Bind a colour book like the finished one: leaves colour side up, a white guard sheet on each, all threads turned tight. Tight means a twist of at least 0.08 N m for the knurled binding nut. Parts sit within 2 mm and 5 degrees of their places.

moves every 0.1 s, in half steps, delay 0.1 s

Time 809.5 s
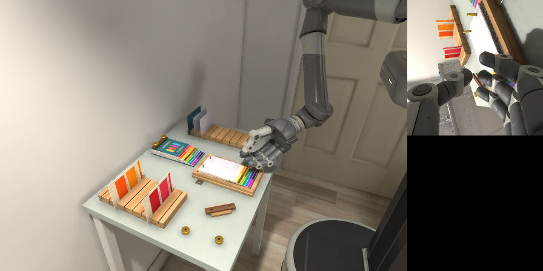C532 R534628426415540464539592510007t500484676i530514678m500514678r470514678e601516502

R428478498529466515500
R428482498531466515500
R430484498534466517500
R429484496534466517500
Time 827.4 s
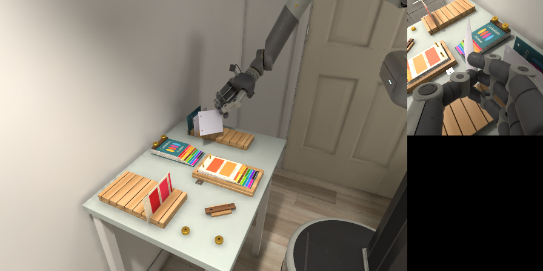C532 R520617480433553447457531585000t500493674i530498673m500511679r470498673e606492499

R521518440463526487500
R521516440463526487500
R521514440461526485500
R521514440461526485500
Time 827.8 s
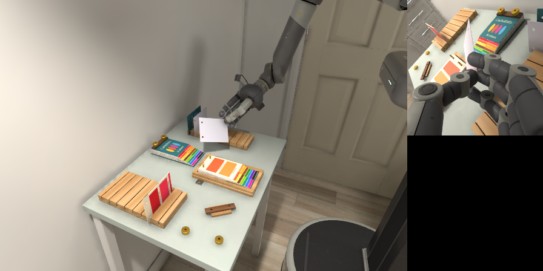C532 R524620468428546448477555580000t500493674i530498673m500511679r470498673e608496502

R521516440461526487500
R519514442463526487500
R519512442463526485500
R519510440463526485500
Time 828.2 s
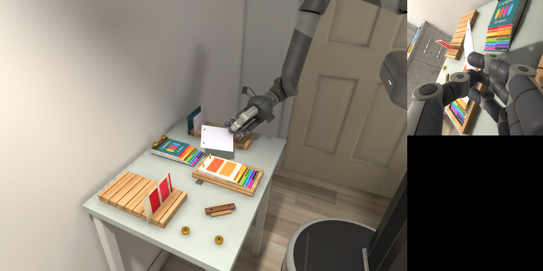C532 R529624454421538451501580560000t500493674i530498673m500511679r470498673e610505505

R519510440463526485500
R519508440463526485500
R517508442465528485500
R515506442465528485500t500514494m500480491
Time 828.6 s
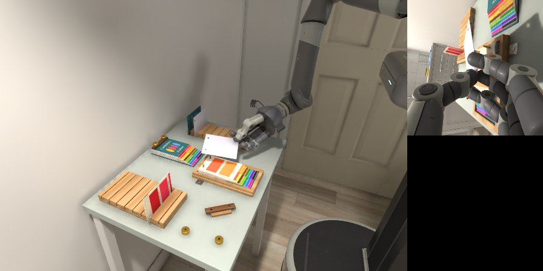C532 R532626440416534458521592532000t500493674i530498673m500511679r470498673e610514507

R513506447469526487500
R512508455475522488500
R509510465481516490500e500540504
R504512478487512493500e502534502
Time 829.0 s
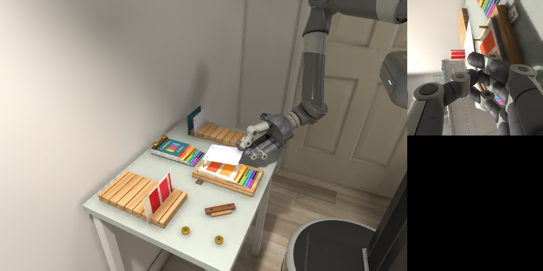C532 R535627430412534466534594506000t500493675i530498673m500511679r470498673e610524508

R503508490494506497500
Ri500499500m500479490r500499500
hold
hold
